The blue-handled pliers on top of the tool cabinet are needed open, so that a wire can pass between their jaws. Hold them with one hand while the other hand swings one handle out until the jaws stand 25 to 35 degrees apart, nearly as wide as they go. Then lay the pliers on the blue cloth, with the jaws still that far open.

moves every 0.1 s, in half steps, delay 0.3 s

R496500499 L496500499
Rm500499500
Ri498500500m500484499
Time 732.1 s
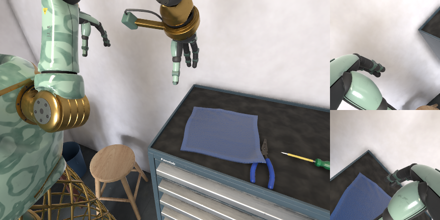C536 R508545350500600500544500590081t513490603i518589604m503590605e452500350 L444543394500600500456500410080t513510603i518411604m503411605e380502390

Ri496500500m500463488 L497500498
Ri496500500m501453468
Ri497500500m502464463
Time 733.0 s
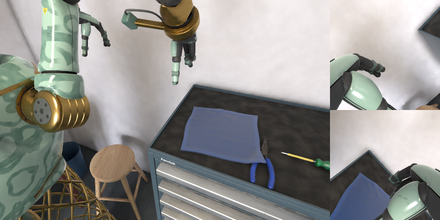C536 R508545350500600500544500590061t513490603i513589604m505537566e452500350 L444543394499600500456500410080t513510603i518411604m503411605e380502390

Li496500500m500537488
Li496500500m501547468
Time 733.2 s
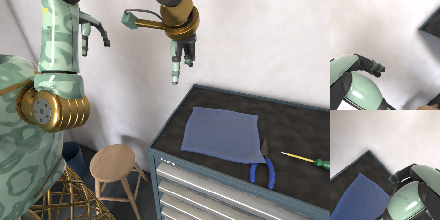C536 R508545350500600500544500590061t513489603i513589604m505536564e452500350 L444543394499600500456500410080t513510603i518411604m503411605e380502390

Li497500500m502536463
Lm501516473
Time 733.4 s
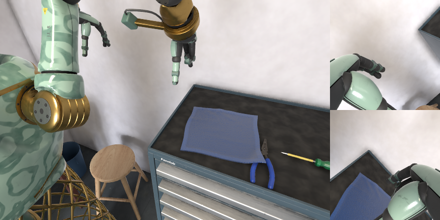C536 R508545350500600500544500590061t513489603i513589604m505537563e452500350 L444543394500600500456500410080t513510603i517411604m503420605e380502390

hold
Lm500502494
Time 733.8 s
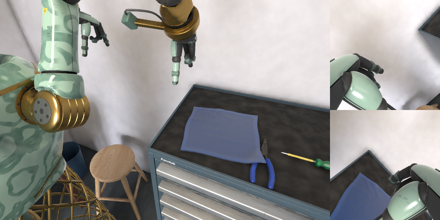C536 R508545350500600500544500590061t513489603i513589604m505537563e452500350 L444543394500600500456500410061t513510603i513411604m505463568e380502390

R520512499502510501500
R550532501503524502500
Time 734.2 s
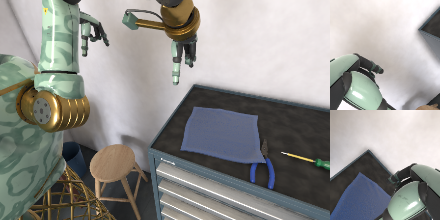C536 R509546350500600500545500589061t513489603i513589604m505537563e452500350 L444543394500600500456500410060t513511603i513411604m505464563e380502390

R622602478508572506500e594542497
R621618455511586505500e597556494
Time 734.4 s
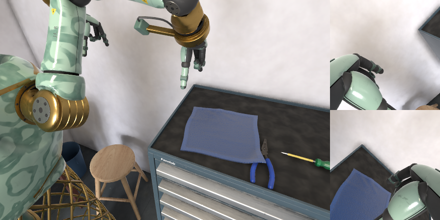C536 R514549350499600501552500585061t513489603i513589604m505537563e456501350 L444543394500600500456500410060t513511603i513411604m505464562e380502390

R607626430512594504500e594566487
R586622411512596501500e584568480
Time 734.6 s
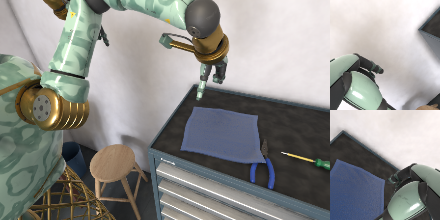C536 R529560350495600505573500568061t513489603i513589604m505537563e465504351 L444543394500600500456500410060t513511603i513411604m505464562e380502390

R560610400507590500500e570566476
R536590403504578498500
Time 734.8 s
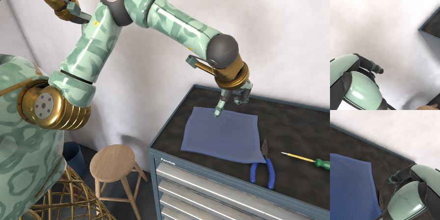C536 R543574345495599510591501541061t513489603i513589604m505537563e476510350 L445543394500600500456500410060t513511603i513411604m505464562e380502390

R518562425502558497500
R505534455501534498500
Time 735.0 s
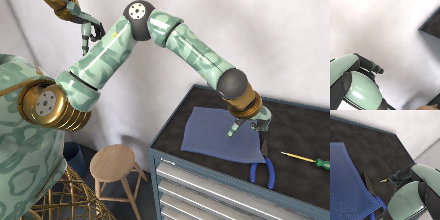C536 R552587335498599516600501507061t513489603i513589604m505537563e485517348 L445543394500600500456500410060t513511603i513411604m505464562e379502390

R498512482499514497500
hold
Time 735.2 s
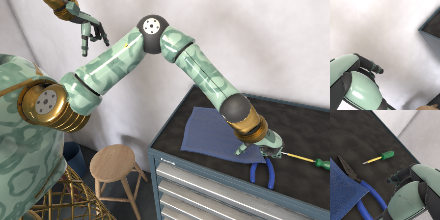C536 R555596325502599517598501481061t513489603i513589604m505537563e491523345 L444543393500600500456500410060t513511603i513411604m505464562e379502390

hold
hold
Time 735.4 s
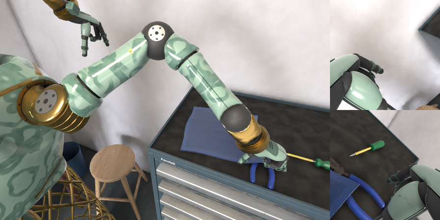C536 R556598322504598517596501473061t513489603i513589604m505537563e493525344 L444543393500600500456500410060t513511603i513411604m505464562e379502390

hold
hold
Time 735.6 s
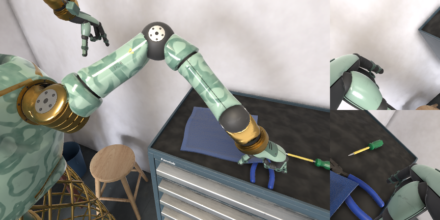C536 R556599322505598517596500471061t513489603i513589604m505537563e493526344 L444543394500600500456500410060t513511603i513411604m505464562e379502391

R493500495
hold
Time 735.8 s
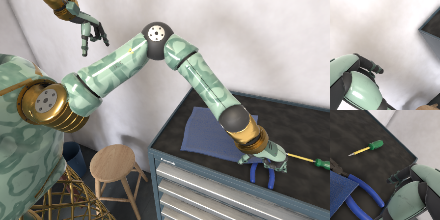C536 R556599322505598517596500471061t513489603i513589604m505537563e493526344 L444543394500600500456500410060t513511603i513411604m505464562e379502390

hold
R493498500
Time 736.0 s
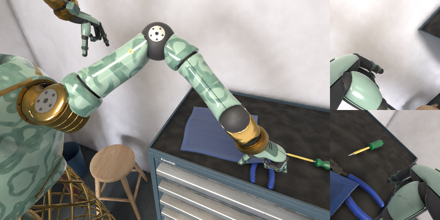C536 R556599321505598517596500471061t513489603i513589604m505537563e493526344 L444543394499600500456500410060t513511603i513411604m505464562e379502390

hold
hold
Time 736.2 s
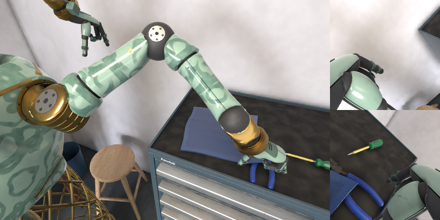C536 R556599321505598517596500471061t513489603i513589604m505537563e493526344 L444543394499600500456500410060t513511603i513411604m505464562e379502390

R506504502t500507501i500493501
R517506507t500510499i500489497
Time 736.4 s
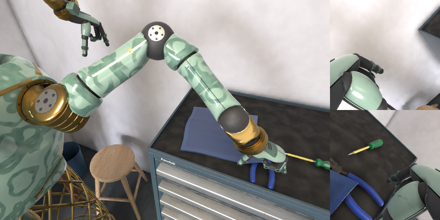C536 R556598321505598517596500471061t513489603i513589604m505537563e493526344 L444543394499600500456500410060t513511603i513411604m505464562e379502390

R521508508t500511495i500486491
R520508509t500512489i500487487
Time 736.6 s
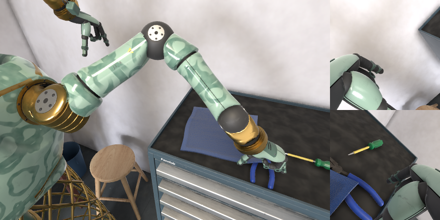C536 R556599321505598517596500471060t513490603i513589604m505537563e493525344 L444543394500600500456500410060t513511603i513411604m505464562e379502390

R519510508t500511488i500490490
R517510507t500512491i500490495
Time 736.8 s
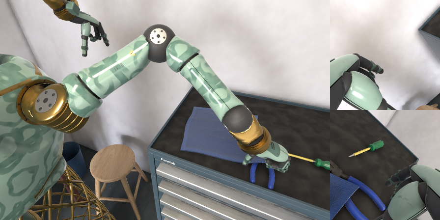C536 R559599322505598517596500471048t513497604i513579604m505537563e494527343 L444543394500600500456500410060t513511603i513411604m505464562e379502390

R515512506500500500500t501511495i501491498
R515514506t501509498i501495499
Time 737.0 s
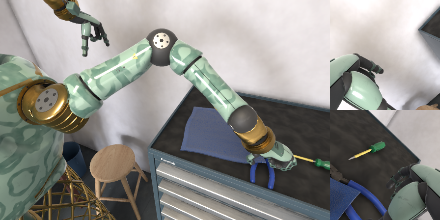C536 R561600323505598517596500471039t513503599i513572597m505537563e495529343 L444543394499600500456500410060t513511603i513411604m505464562e379502390

R513518506t500504499i500497500
R511520505t500501500
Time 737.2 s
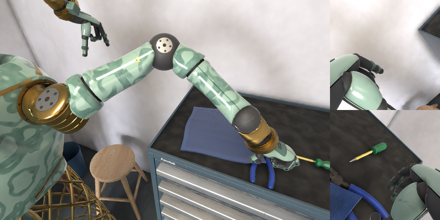C536 R563602324505598517596500471029t513510592i513566592m505537563e496531342 L444543394500600500456500410060t513511603i513411604m505464562e379502390

R507522505
R502524501
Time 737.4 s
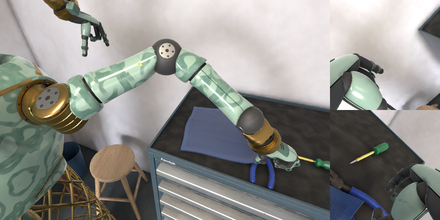C536 R566604325505599516596500471019t514517590i514561591m505537563e497533342 L444543394500600500456500410060t513511603i513411604m505464562e379502390

R498526499t500503499i501495498m500500499
R497524498t500503500i500497500
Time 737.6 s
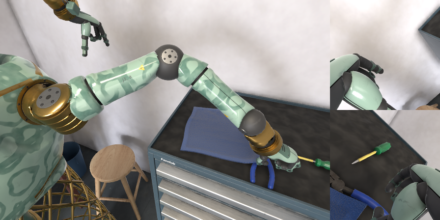C536 R568606326505599516596500471018t514518590i514560592m505537563e498536342 L444543394500600500456500410060t513511603i513411604m505464562e379502390

R496520499t501504500i501495500
R493516500t500504500i500496501
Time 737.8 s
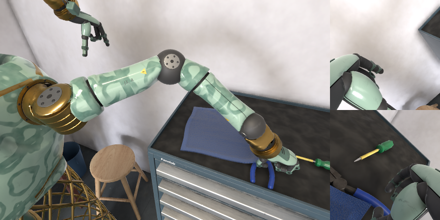C536 R568609326505599516596500471018t514518591i514560592m505537563e499538341 L444543394500600500456500410060t513511603i513411604m505464562e379502390

Rt501503500i501495500m500500501
Rt500503500i500495500
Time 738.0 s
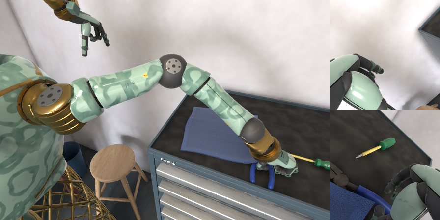C536 R569612326505599516596500471015t514520590i514557591m505537562e499540340 L444543394500600500456500410060t513511603i513411604m505464562e379502390

R494500498t500503500i500495500
Rt500503500i500495500
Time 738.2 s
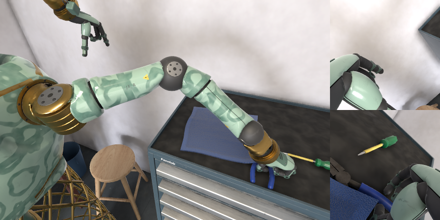C536 R569613326505599516596500471011t514522590i515554592m505536562e500541340 L444543394500600500456500410060t513511603i513411604m505464562e379502390

Rt500503500i500495500
Rt500503500i500495500
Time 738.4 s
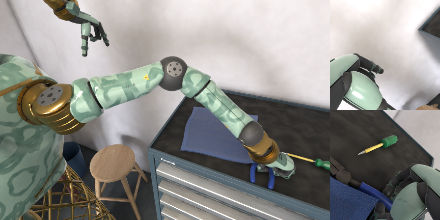C536 R569613326505599516596500471009t514523590i515552592m505536562e500541340 L444543394500600500456500410060t513511603i513411604m505464562e379502390

Rt500502499i501496498
Rt501511495i502489493m500500498
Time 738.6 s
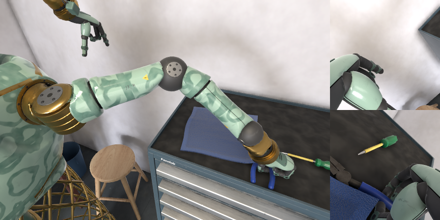C536 R569613326505599516596500471005t514525590i515550592m505536562e500542340 L444543394500600500456500410060t513511603i513411604m505464562e379502390

Rt502519489i504483487m500500497
Rt503520488i503482486
Rt503521488i502481486m500500497
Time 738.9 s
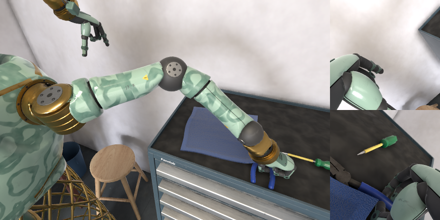C536 R569613326505599517596500471003t515526591i515548592m505536562e500542340 L444543394500600500456500410060t513511603i513411604m505464562e379502390

Rm500500497
hold
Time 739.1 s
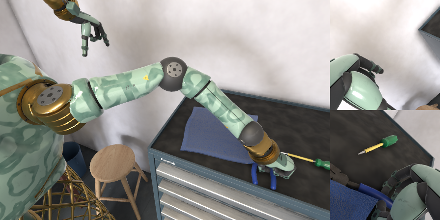C536 R569614326505599516596500471001t514528589i518546591m505536561e500542340 L444543394499600500456500410060t513511603i513411604m505464562e379502390

Rm500500497
R491498499
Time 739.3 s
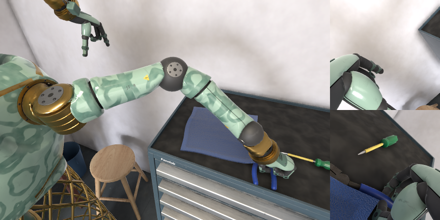C536 R569614326505599516596500471000t514528589i516546591m505536559e500542340 L444543394499600500456500410060t513511603i513411604m505464562e379502390

hold
Rm500500498
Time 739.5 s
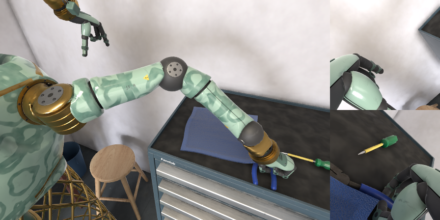C536 R569614326505599516596500471000t513528590i516546591m505536557e500542340 L444543394500600500456500410060t513511603i513411604m505464562e379502390

hold
hold
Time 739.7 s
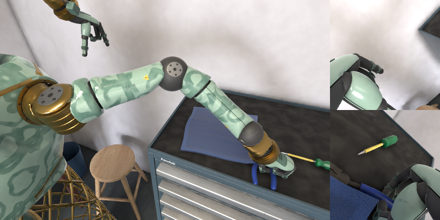C536 R569614326505599516596500471000t513528590i516546591m505537556e500541340 L444543394500600500456500410060t513511603i513411604m505464562e379502390

Rt505520487m500501499e503502492
Re506492477
Re506486467
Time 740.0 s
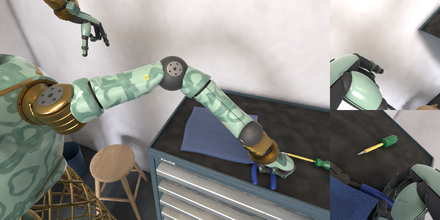C536 R568614326505599516596500471000t513528590i516546591m505537554e500541340 L444543394499600500456500410060t513511603i513411604m505464562e379502390

Re504486466
Re504492469
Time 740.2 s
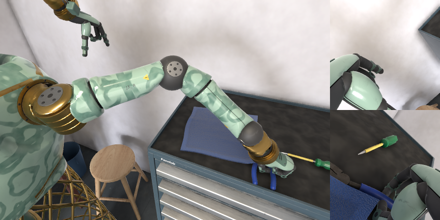C536 R568614326505599516596500471001t514528590i516546591m505537554e500541339 L444543394499600500456500410060t513511603i513411604m505464562e379502390

Re503496475
Lt500499500
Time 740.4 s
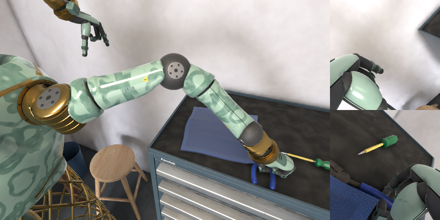C536 R568614326505599516596500471001t514529589i516546591m505537553e500538335 L444543394500600500456500410060t513511603i513411604m505464562e379502390

R497492498e501504496 L499508497495496497500t500492501i500508501
R506482495 L506518492487490491500t500489498i500511497
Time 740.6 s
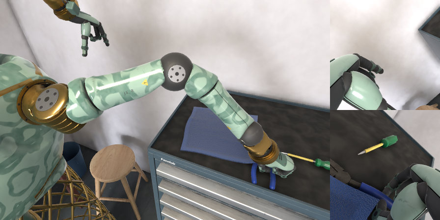C536 R569614326505598517596500471001t515529590i516546591m505537553e501537331 L444543394500600500456500410060t513511603i513411604m505464562e379502390

R521474488501500503500 L509524487479484488500t500486492i500513491
R530466484503500507500 L510526485475482487500t500487487i500512487
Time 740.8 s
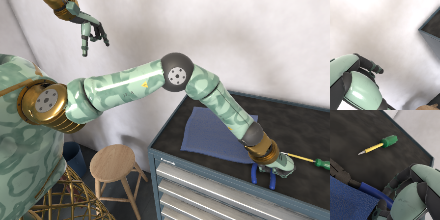C536 R569614326505598517596500471001t515529590i516546591m505537553e501536329 L444543394499600500456500410060t513510603i513411604m505464562e379502391

R523458492505498511500 L510528485474482485500t500490489i500510490
R503450499504496512500 L509528484473480483500t500490493i500510495
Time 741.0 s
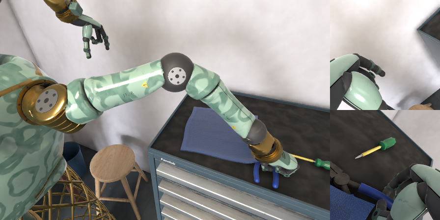C536 R571611325505598517596500471001t515529590i516546591m505537553e501536329 L446545392504600494460496408046t513501603i513422603m505464562e380503391

R482448509504496512500 L507526486473480483500t500497500i500501500
R465448519504496512500 L506526487473480483500t501488497i502511496m500500498
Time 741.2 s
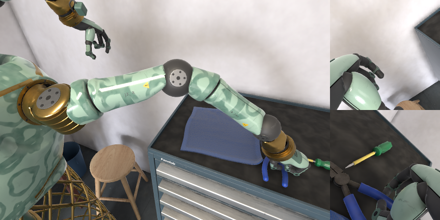C536 R575608324501598518596504471001t515529590i516546591m505537553e501540331 L448548391509598484466488407033t513493595i513430594m505464562e380504393

R455454527503496509500 L507526486473480486500t500497499i500503499m500499500
R451464532502494504500 L509526487473480486500t501490496i502511496m500500499
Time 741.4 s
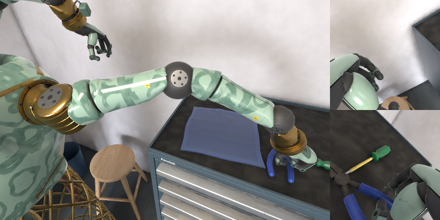C536 R575602325496598519596509473001t515529590i516546591m505537553e502540330 L450551389517595475473481406025t513488591i513435592m505464562e380505394

R448472532500494500500 L512528486473482483500t500502500i499498501m500500501
R446476533500494500500 L512528486473480483500t500498500i500504500
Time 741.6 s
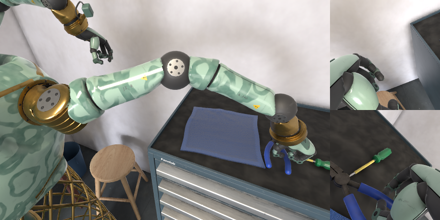C536 R571597327491598520596514474001t515529590i516546591m505537553e500536332 L451554387525591467478472406019t514483591i514439591m505464561e380507397

R446480533 L510528485474480485500t500504501i499495502
R446484533499496502500 L511528484474480485500
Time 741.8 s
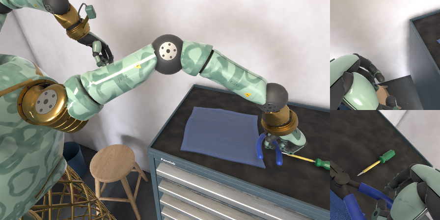C536 R566594331490597521596515476001t515529590i516546591m505537553e498529334 L453557386532586460484464408014t514480589i515443589m505464561e380508398

R444486534499494502500 L511526484474480485500
R443486536500494500500e467474526 L510526485473482483500
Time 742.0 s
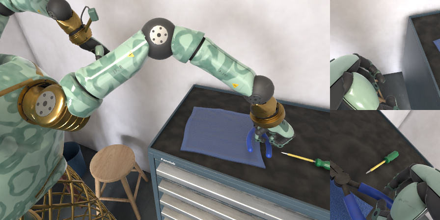C536 R561591335490597520597514478001t515529590i516546591m505537553e494523337 L455560384541579455488455411015t514480590i514442590m505464562e380510400

R443488536502494501500e467478526 L510528485473480483500
R444492534502494501500 L513528485474480485500
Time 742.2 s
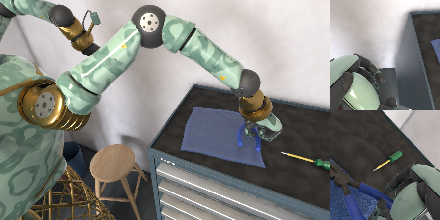C536 R557590337490598520597514479001t515529590i516546591m505537553e490518340 L457562383547574451491449414017t514482590i514440591m505464562e380511402

R444492534 L513528485473480486500
R444494534500496500500 L513528485473480486500
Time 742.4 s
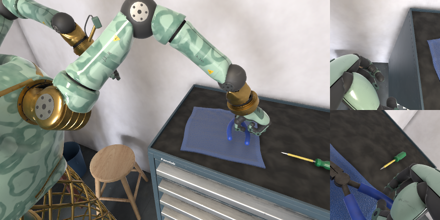C536 R549589342489598519597514482001t515529590i516546591m505537553e486514342 L459565381556563447494439421019t514483590i514438591m505464562e380513403

R444496534499494502500 L513528485474480485500
R444496534501494503500 L513528482473480483500
